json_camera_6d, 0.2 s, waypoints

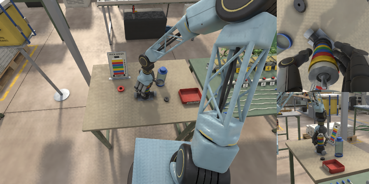R 53 -24 913, -1 59 80, -69 58 -43, 67, tips 0 -47 176, 30 44 178, 0 44 178, -30 43 178. Camera 828, 0 -58 -82
{"arm": {"position": [0.053, -0.024, 0.913], "rotation": [0.721, 0.561, -0.406, -0.693, 0.577, -0.433], "gripper": 0.067, "thumb": [0.000, -0.047, 0.176], "index": [0.030, 0.044, 0.178], "middle": [0.000, 0.044, 0.178], "ring": [-0.030, 0.043, 0.178]}}

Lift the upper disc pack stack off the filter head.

{"arm": {"position": [0.053, -0.024, 0.913], "rotation": [0.721, 0.561, -0.406, -0.693, 0.577, -0.433], "gripper": 0.047, "thumb": [0.000, -0.035, 0.176], "index": [0.030, 0.032, 0.178], "middle": [0.000, 0.032, 0.178], "ring": [-0.030, 0.032, 0.178]}}
